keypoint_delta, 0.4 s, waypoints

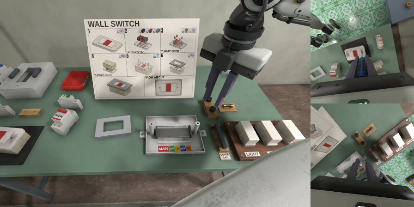R 169 309 297, 0 100 0, 69 0 -72, 26. L -527 301 233, 0 100 0, -99 0 16, 25. Base. Head -25 48. Camera 456, 0 74 67, 100 0 0

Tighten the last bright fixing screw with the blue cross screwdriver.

R500500500 L500500500528500480470500521 E500500
